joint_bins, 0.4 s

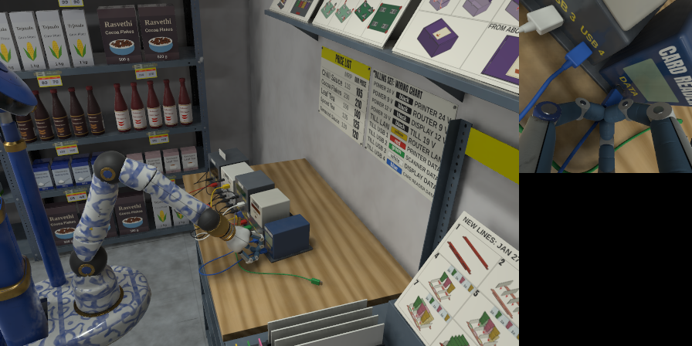R joints 12 16 -8 117 67 15 -10, 592 -136 883, 67 -2 -74, 24 -94 24, 1, tips 0 -9 133, 5 3 131, -7 6 133. Torso joints 388. Base. Camera 115 -1173 1790, 38 80 -46, 90 -43 -2

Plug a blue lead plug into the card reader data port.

126 131 127 124 125 128 132 0 128 128 128 128 128 128 128 128 128 128 128 128 128
